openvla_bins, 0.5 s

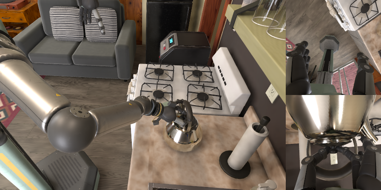R 198 98 837, 87 24 44, -17 -67 72, 11, tips 0 -16 144, 23 78 145, 0 13 144, -23 78 145. L -232 -326 880, 0 73 68, 68 50 -53, 126, tips 0 76 145, 23 -74 147, 0 -74 147, -23 -74 147. Camera 1640, 0 -73 -68

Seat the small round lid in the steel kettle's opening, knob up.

129 121 121 129 132 123 1 128 128 128 128 128 128 128 128 128 128 128 128 129 128 128 128 128 128 255 128 128 128 128 128 128 128 128 128 128 128 128
